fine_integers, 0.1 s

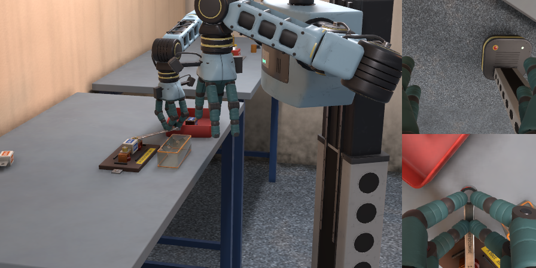R 320 -289 909, -7 -4 -100, -45 89 0, 2, tips 18 -9 129, 19 9 129, -19 6 130, -19 -6 130. L 363 357 1107, 0 0 -100, 0 -100 0, 112, tips 19 66 131, 19 -66 131, -19 -66 131, -19 66 131. Base. Camera 686 1547 1466, -23 -93 -30, -97 24 0
31969,-28898,90907,7163,-29835,329,183,1830,-897,12932,1857,906,12945,-1857,644,12953,-1857,-592,12963,36257,35670,110663,-31382,-1,36,11170,1855,6610,13105,1857,-6606,13105,-1857,-6606,13105,-1857,6613,13102,0,0,0

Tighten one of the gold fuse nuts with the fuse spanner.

31436,-27662,90925,5842,-30127,128,0,1837,1594,11370,1857,-2751,10052,-1857,-2941,10010,-1857,3121,9852,36243,35782,110607,-31387,-1,32,11170,1855,6610,13105,1857,-6606,13105,-1857,-6606,13105,-1857,6613,13102,5,-13,1
